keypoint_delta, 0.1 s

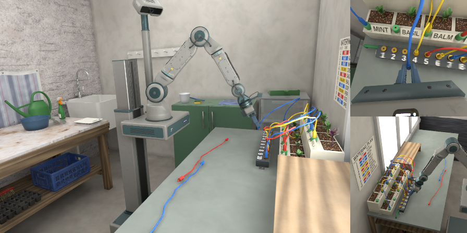R 441 365 1228, 47 88 -9, -20 0 -98, 11. Base. Camera 472, -1 23 97, 100 6 0

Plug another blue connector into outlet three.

R504513516527480470528480493 B500500500
